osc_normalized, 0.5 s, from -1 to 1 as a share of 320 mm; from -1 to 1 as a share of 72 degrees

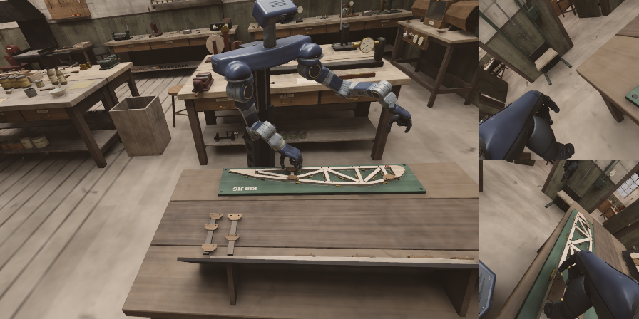R 329 -102 47, 0 0 -100, 58 81 0, 42, tips 15 7 124, 15 86 125, 6 42 71, -10 41 62, -21 40 57. L 481 444 109, 0 -1 -100, -64 -77 0, 43, tips 15 -7 125, 15 -86 126, 6 -44 74, -10 -40 66, -21 -39 59. Base. Camera 1087 -735 807, -74 35 -58, 49 86 -10

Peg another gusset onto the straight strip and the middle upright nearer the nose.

[0.017, -0.179, 0.100, 0.004, 0.002, -0.006, 0.09, 0.000, -0.005, 0.000, 0.000, 0.004, 0.000, 0.000, 0.000, 0.004, 0.000, -0.002, 0.006, -0.001, 0.000, 0.003, 0.000, 0.000, 0.000, 0.000, 0.000, 0.000, 0.12, 0.000, 0.000, 0.000, 0.000, 0.000, 0.000, 0.000, 0.000, 0.000, 0.000, 0.000, 0.000, 0.000, 0.000, 0.000, 0.000, 0.000, 0.000]
